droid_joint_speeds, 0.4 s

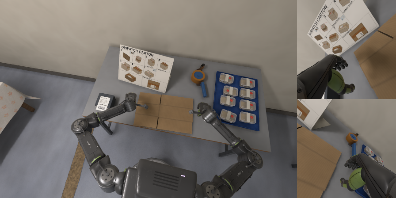R joints 64 52 -71 103 44 -69 57, 551 -240 895, 0 0 -100, 100 -5 0, 42, tips 15 24 124, 21 79 125, 4 83 125, -12 85 122, -27 86 109. L joints 73 49 -83 104 40 -75 61, 546 245 895, -1 17 -99, -100 -6 0, 60, tips 15 -10 124, 21 -84 125, 4 -84 125, -12 -85 122, -27 -87 109. Torso joints 420. Base. Camera 81 44 1977, 43 7 -90, 16 -99 0

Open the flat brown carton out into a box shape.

[-0.24, -0.09, -0.06, -0.19, -0.25, 0.25, 0.07, 0.37, 0.000, -0.009, -0.001, 0.000, 0.003, 0.000, 0.000, 0.000, 0.000, 0.000, 0.000, 0.000, 0.000, 0.000, 0.000, -0.25, -0.09, -0.06, -0.19, -0.25, 0.22, 0.10, 0.38, 0.000, 0.000, 0.000, 0.000, 0.000, 0.000, 0.000, 0.000, 0.000, 0.000, 0.000, 0.000, 0.000, 0.000, 0.000, 0.000, 0.000, 0.000, 0.000]
